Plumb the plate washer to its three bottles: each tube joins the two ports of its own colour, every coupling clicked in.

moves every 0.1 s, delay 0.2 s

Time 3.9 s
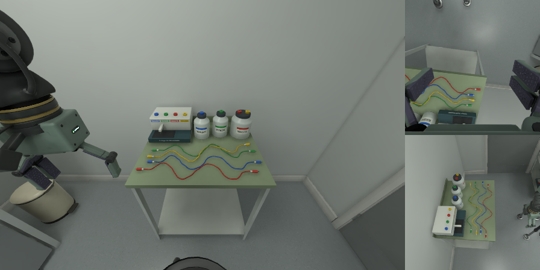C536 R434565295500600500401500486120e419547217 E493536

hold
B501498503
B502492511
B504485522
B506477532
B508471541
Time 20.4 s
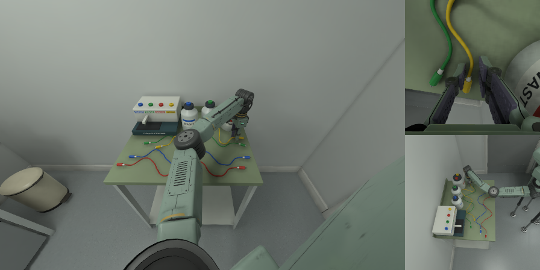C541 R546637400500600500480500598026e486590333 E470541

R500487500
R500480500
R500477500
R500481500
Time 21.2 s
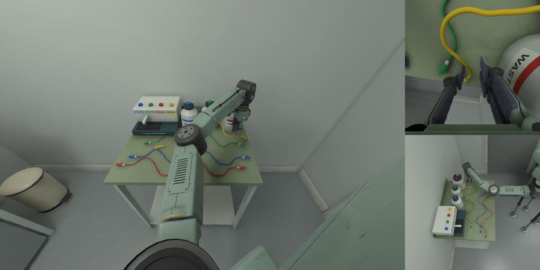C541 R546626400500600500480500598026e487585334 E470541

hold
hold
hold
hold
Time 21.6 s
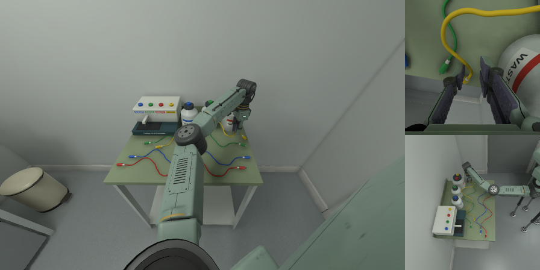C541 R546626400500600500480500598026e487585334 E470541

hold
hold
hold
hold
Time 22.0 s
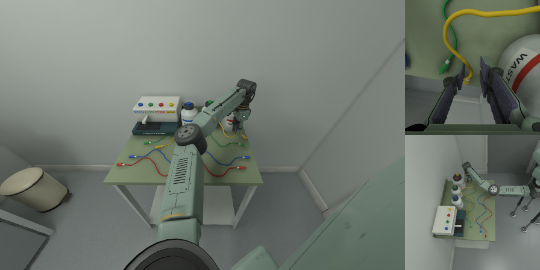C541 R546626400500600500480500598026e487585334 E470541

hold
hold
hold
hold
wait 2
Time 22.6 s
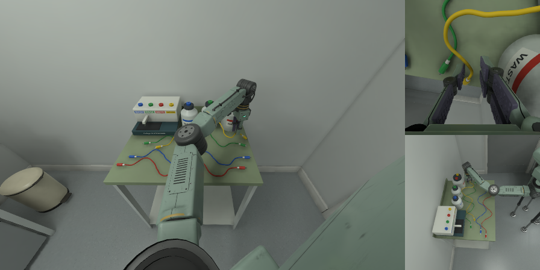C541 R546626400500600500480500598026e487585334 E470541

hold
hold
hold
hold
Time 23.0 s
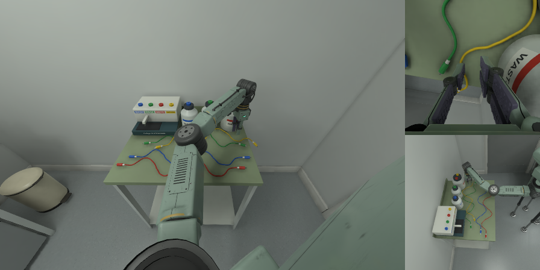C541 R546626400500600500480500598026e487585334 E470541

hold
hold
R502497500500504500500
R505494500500508500500
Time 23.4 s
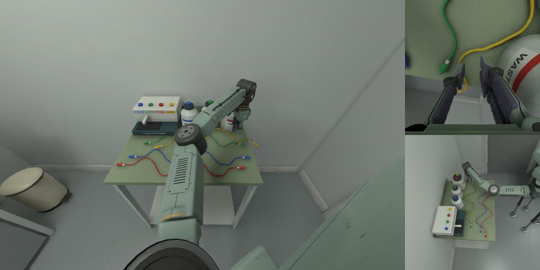C541 R546626400500600500480500598026e487585334 E470541

R512489499500514500500
R518486499500520500500
R518497499500520501500
R516510499501517501500
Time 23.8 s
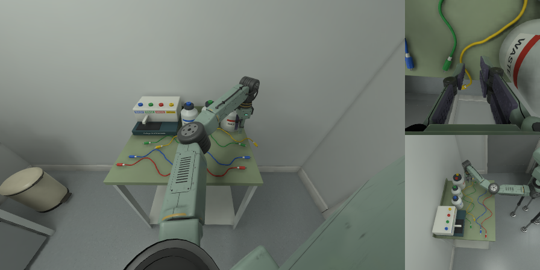C541 R552621399500600500505500600026e493581334 E470541

R509516500501510500500
R503514500
R500508500
R500502500500500500500
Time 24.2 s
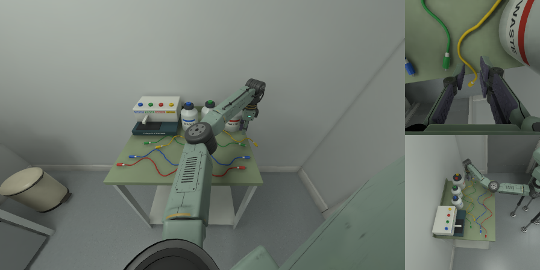C541 R556627399500600500518500598026e496584333 E470541

hold
hold
R501499500500502501500
R503496500500505503500
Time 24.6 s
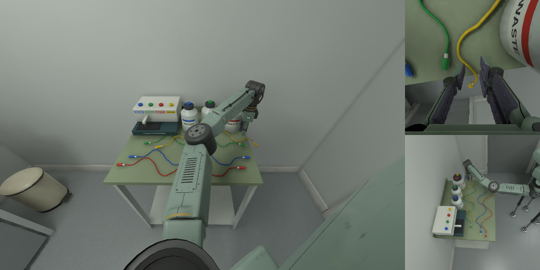C541 R555627399499600500518500598026e496584333 E470541

R508490499501509506500
R513484499503513508500
R518483499504516510500
R520488498504516511500
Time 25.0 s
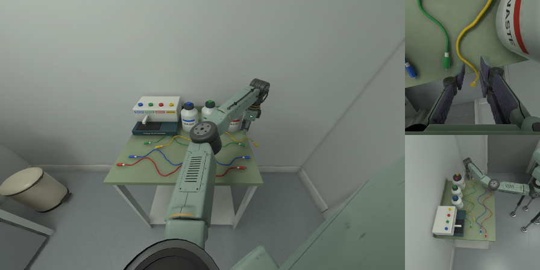C541 R559623399492600503531500595026e503580332 E470541

R517500498504514510500
R512511499504511507500e511501497
R505515500502507504500e502505499
R502511500e500504500
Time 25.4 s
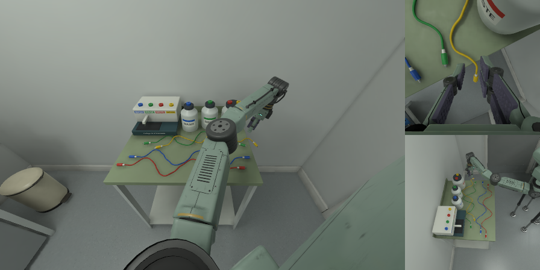C541 R566623398479597512551500586026e514577330 E470541

R501506500
hold
hold
hold
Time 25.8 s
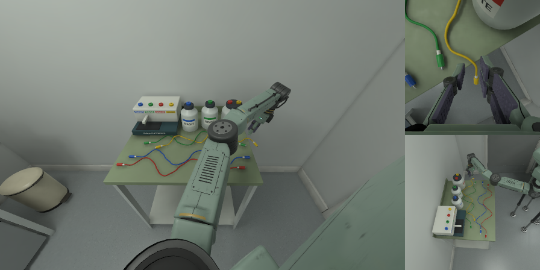C541 R567625398478597512552501585026e514578330 E470541

R505503498501500501500
R513506495503500503500
R523512491506499508500
R528517489508498513500
R527520489510498517500
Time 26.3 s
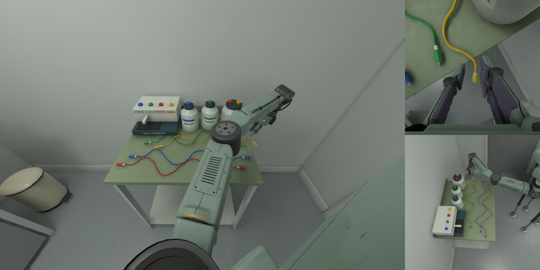C541 R574629396470594518551500586026e520579328 E470541

R520520492512499519500
R511516495509499514500
R504510499505500508500
R500506501503500504500
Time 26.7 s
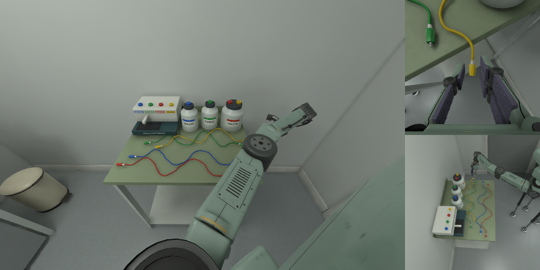C541 R581636393450582528549500587026e543584316 E470541

hold
hold
hold
R498505501
R495510502499501500500
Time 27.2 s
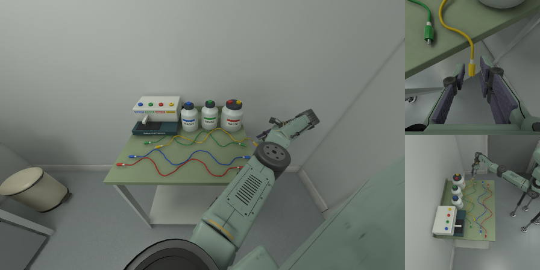C541 R581638393447579531549499587026e547586313 E470541

R491514504
R490515505
R492512505
R496507503
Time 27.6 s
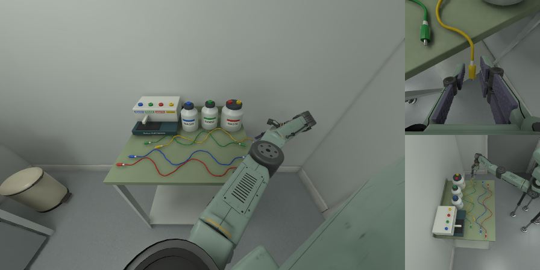C541 R578642394448580530550500586026e541588317 E470541

R498503501
hold
hold
hold
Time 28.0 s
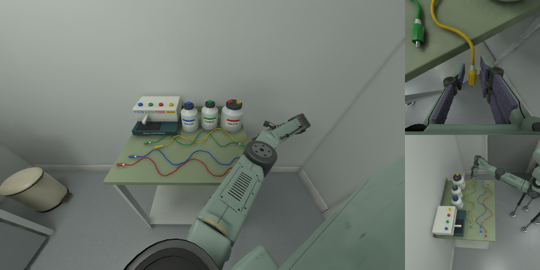C541 R576645395448580530550500586026e540589318 E470541

R500500500500500500474
hold
hold
hold
hold
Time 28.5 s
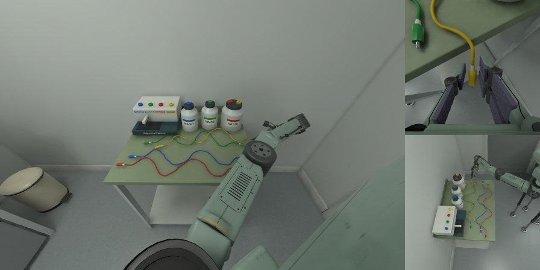C541 R576645395448580530550500586014e540589318 E470541

hold
hold
hold
hold
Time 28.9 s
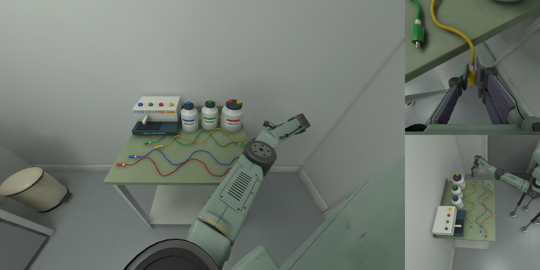C541 R576645395448580530550500586013e540589318 E470541

hold
R500493501
R500485501500501500500
R499472502501507501500
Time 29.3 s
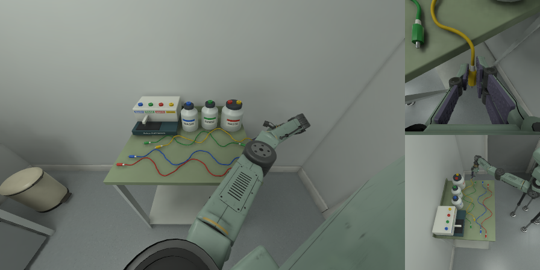C541 R576644395448580530550500586012e540589318 E470541

R496461504502513502500e464476523
R492454507503519504500e456469522
R489452509505522506500
R487455510508523508500
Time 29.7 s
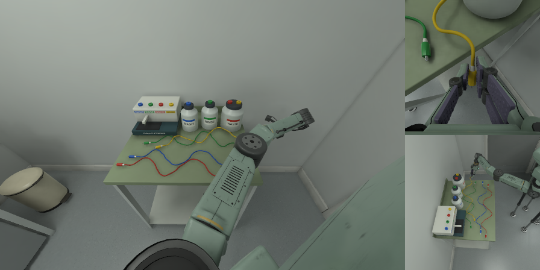C541 R575631397451578540562499578012e526579326 E470541

R486456511511524509500
R485459511513523509500
R484460512515522508500
R483463514518520507500e453473500
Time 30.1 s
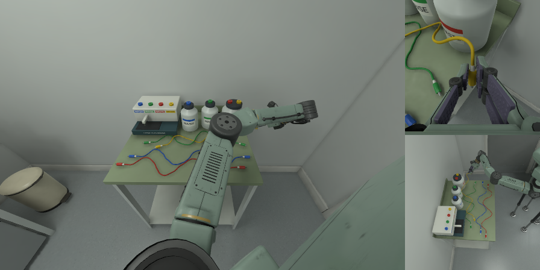C541 R570610401461564566586499551012e506567331 E470541

R482465515520519506500e454474497
R480465517521517505500
R480467519522515504500e457493496
R480470525524513503500e461505498
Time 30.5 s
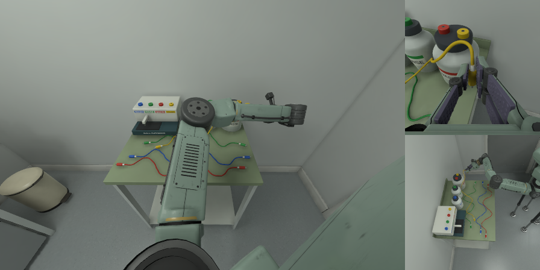C541 R562594407480539590597499522012e485556329 E470541

R480474530523510502500
R484482533517506501500
R490491532511502500500
R494497525
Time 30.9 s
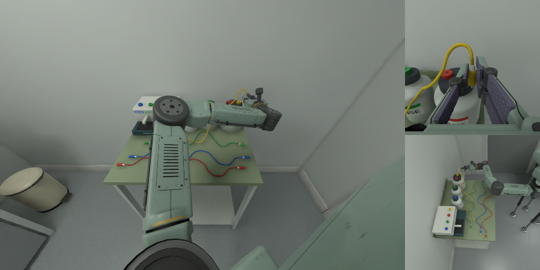C541 R552581421496504600600499504012e472558328 E470541

R497500517
R500501507
R500501502
hold
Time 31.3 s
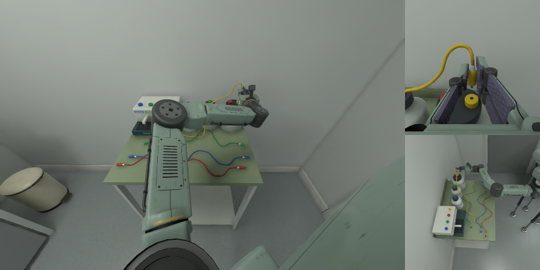C541 R551581428496500600600499504012e473561329 E470541

hold
R500505500501500500500
R500511500
R499513500
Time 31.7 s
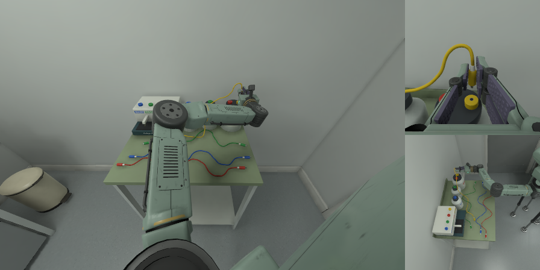C541 R551582428496499600600498504012e473562330 E470541

R499512500
R500510500
R501508501
R500509501499501500500
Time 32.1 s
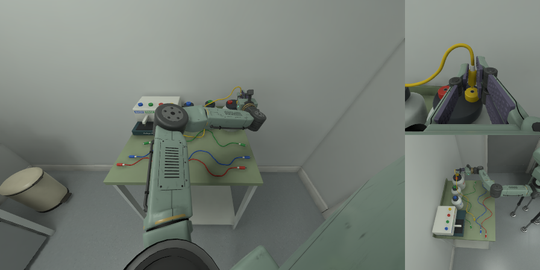C541 R550587428496499600600498504012e473565330 E470541

R500511500
R499514500498500500500e502503501
R500520501496500500500
R500522502
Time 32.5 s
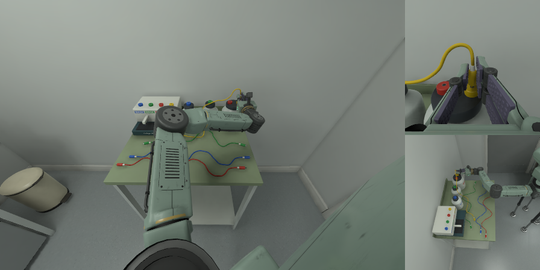C541 R550590429497498600600498503012e473566331 E470541

R500521502496500500500
R500521502
hold
R500515502496500501500
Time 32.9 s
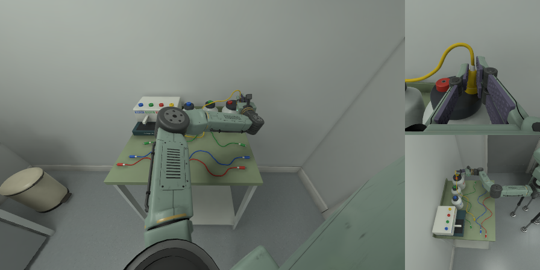C541 R550591429497498600600498503012e474567332 E470541

R500510501497500501500
R500505501498500500500
R500501501499500500500
R500499501
R500498500
